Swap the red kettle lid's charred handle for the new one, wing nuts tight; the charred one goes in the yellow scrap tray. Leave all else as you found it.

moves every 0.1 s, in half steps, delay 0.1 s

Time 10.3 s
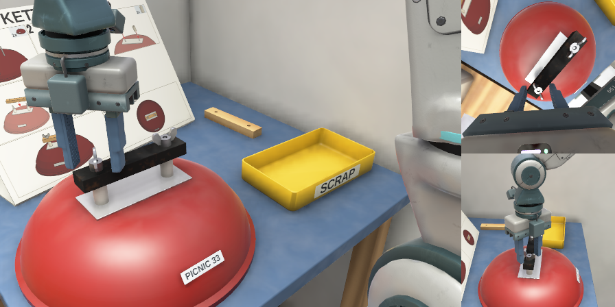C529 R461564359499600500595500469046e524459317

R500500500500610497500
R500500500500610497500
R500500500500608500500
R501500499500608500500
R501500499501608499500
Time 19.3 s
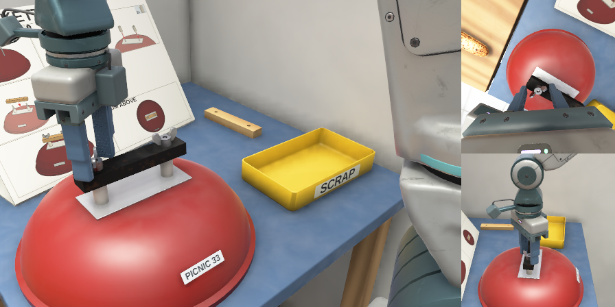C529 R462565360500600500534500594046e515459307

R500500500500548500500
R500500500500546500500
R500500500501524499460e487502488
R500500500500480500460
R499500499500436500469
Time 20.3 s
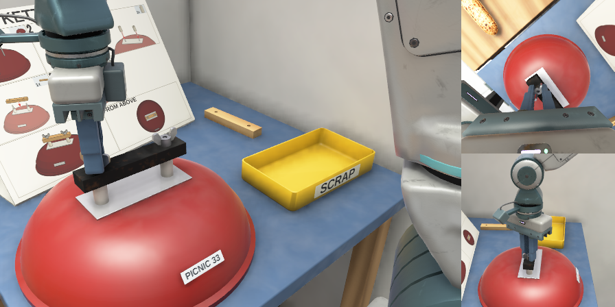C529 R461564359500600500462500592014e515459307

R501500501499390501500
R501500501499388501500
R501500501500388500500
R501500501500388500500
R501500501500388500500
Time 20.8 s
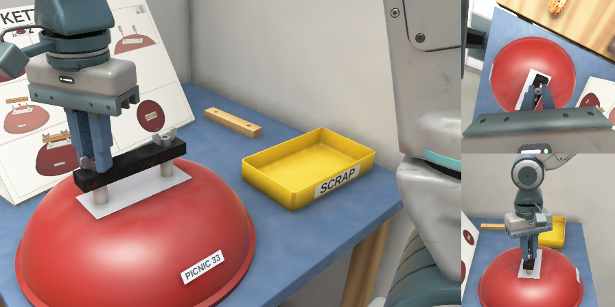C529 R461564359500600500401500514014e517459309

R500500503499388501500
R500500503499388501500
R500500503500388500500
R500500503500388500500
R499500501499388501500
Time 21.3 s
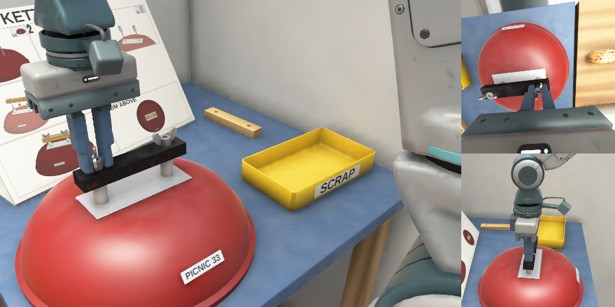C529 R462564359500600500438500421014e518459311

R499500501499388501500
R500500500500388503500
R499500499500388503500
R499500499499388501500
R499500499499388501500
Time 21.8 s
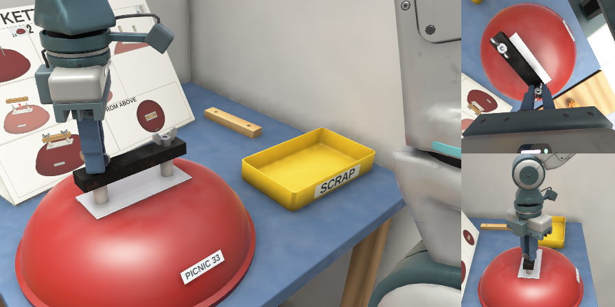C529 R462564360500600500537500407014e520459313

R499500499499388501500
R499500499499388501500
R499500499499388501500
R499500499499388501500
R499500499499388501500
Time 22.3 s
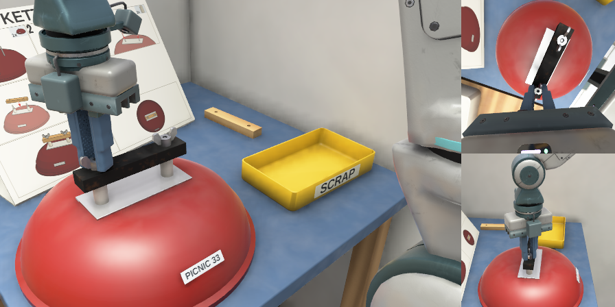C529 R462564360500600500599500486014e522459315

R500500497499388501500
R500500497499388501500
R500500497499410501500
R501500499499454501500
hold
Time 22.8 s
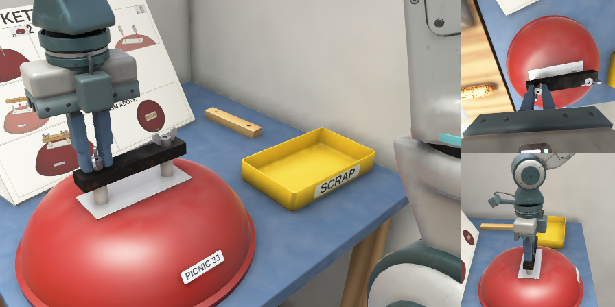C529 R461564360500600500577500563014e523459317

hold
R501500499499546499532
R500500500499592499500
R500500500500608500500
R501500501500610500500
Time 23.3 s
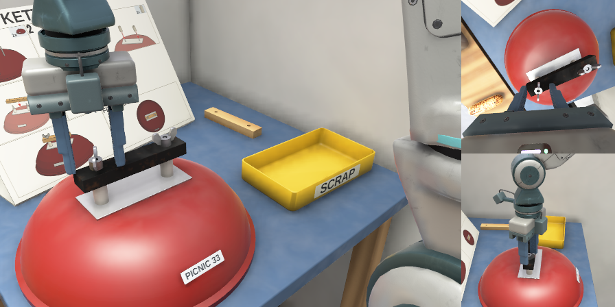C529 R461564360500600500599500516046e522459316

R500500500500610500500
R500500500501608499500
R500498500500608497500
R500498500499610499500
R501500501500610500500
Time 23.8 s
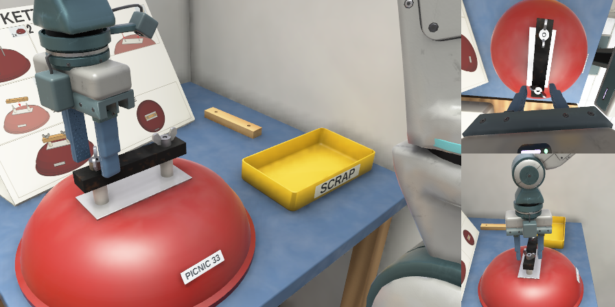C529 R461564359500600499565500424046e521459314

R501500501501608499500
R500500500501608499500
R499500499501610499500
R499500499500610500500
R500500500500608500500
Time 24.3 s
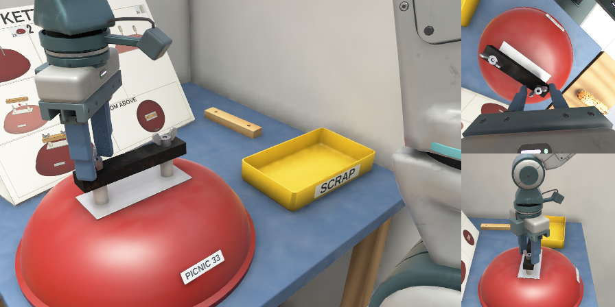C529 R461564359500600500469500405046e519459312

R500500500499608499500
R500500500499610499500
R500500500501610499500
R501500501501608499500
R500500500501608499500
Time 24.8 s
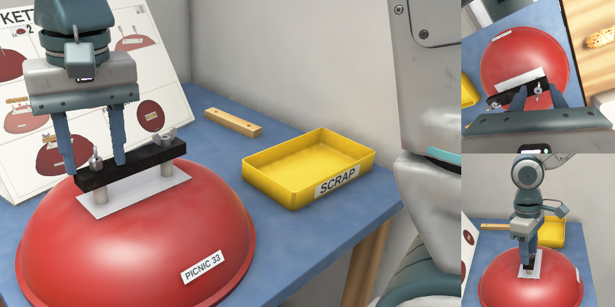C529 R461564359500600500403500476046e518459310

R500500500500610500500
R500500500500610500500
R501500499500608500500
R500500500501608499500
R500498500501608499500
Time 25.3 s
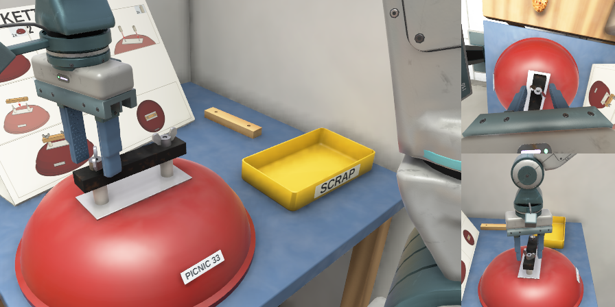C529 R462564359500600500429500571046e516459308

R500498500500610500500
R500500500500610500500
R500502500501608499500
R500500500501606499500
R500500500500598500500
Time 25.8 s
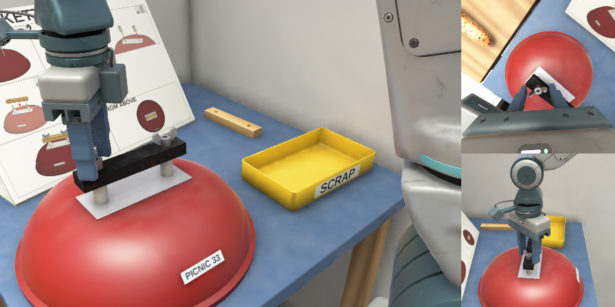C529 R461564359500600500522500597046e514459306

R501500501500590500500
R500500500500556500460e487502485
R500500500500494500460
R500500500500440500469
R501500501500408500500
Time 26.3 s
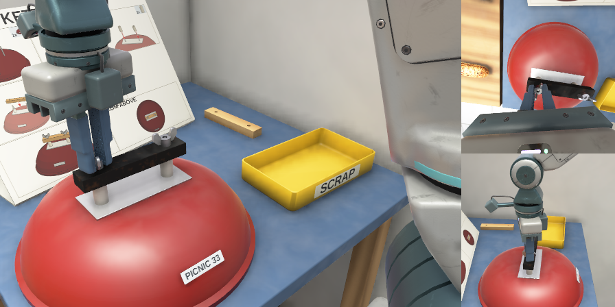C529 R461564359500600500543500590014e513460305

R501500501500392500500
R501500501499388501500
R501500501499388501500
R501500501499388501500
R501500501500388500500
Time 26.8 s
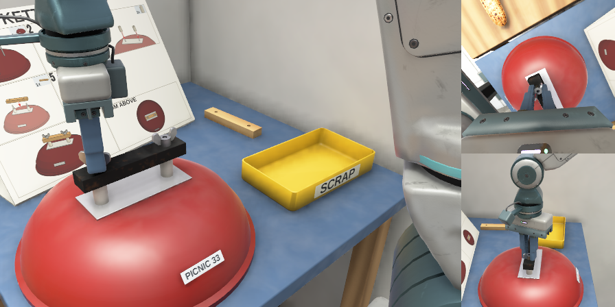C529 R461564359500600500445500583014e515459307

R501500501500388500500
R501500501499388501500
R501500501499388501500
R501500501500388500500
R501500501500390500500
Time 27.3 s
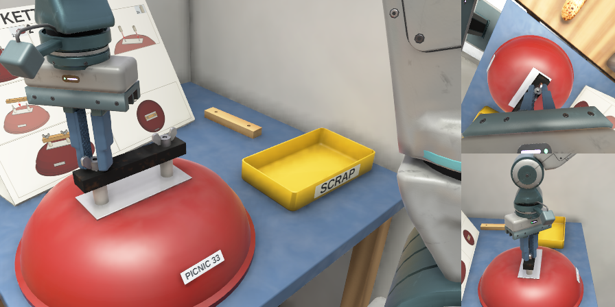C529 R461564359500600500400500494014e517459309

R501500501500390500500
R501500501499388501500
R501500501499388501500
R501500501499388501500
R500500500499388501500
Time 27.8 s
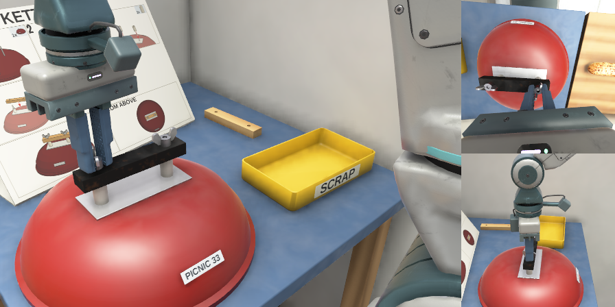C529 R462564359500600499454500411014e518459311

R500500500500388503500
R500500500500388503500
R500500500500388500500
R500500500500388500500
R500500500499388501500
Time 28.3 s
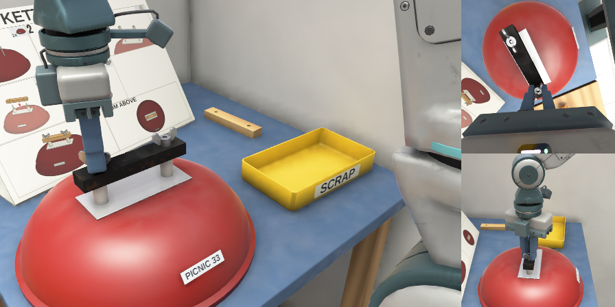C529 R462564359500600500554500416014e520459313

R500500500499388501500
R500500500499388501500
R500500500499388501500
R500500500499388501500
R500500500499388501500
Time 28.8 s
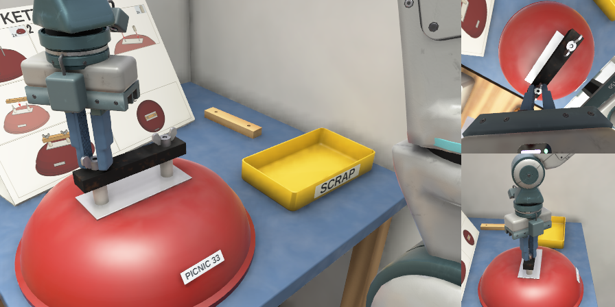C529 R461564359500600500600500505014e521459315

R500500500500388503500
R500500500500410503500
R500500500500454500500
R500500500500486500500
hold
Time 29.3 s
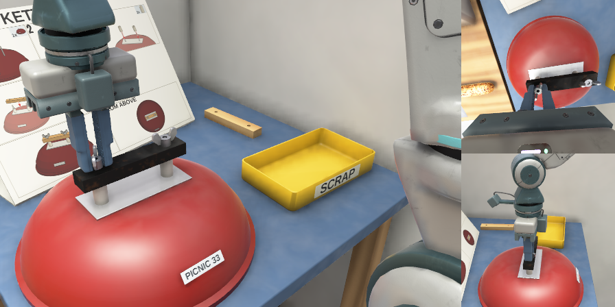C529 R461564359500600500578500562014e523459316

hold
R500500500500542500532
R500500500500584500500
R500500500500600500500
R500500500500600500500
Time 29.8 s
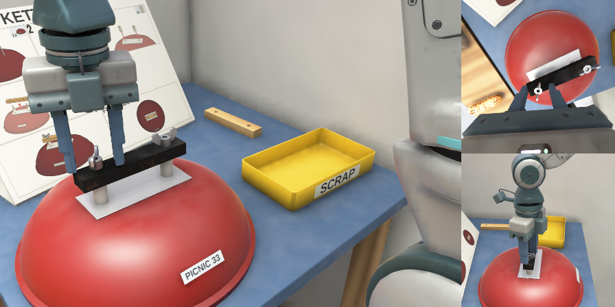C529 R461564359500600500598500518046e522459315

R500500500501600499500
R500500500500600497500
R500498500499600499500
R500500500500600500500
R500500500501600499500
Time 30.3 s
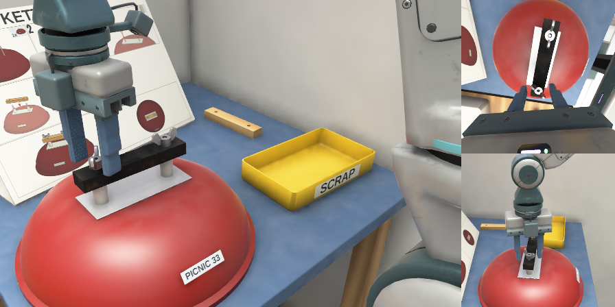C529 R461564359500600500573500432046e520459313

R500500500501600499500
R500500500500600500500
R501500499500600500500
R500500500501600499500
R500500500501600499500
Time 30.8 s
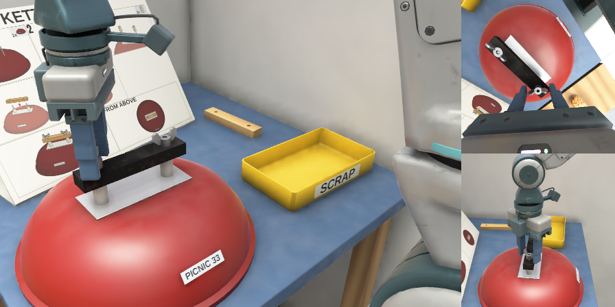C529 R461564359500600500488500401046e519459312

R500500500500600500500
R501500501500588500460
R500500500499530499460
R500500500500464500460
R500500500499422501500
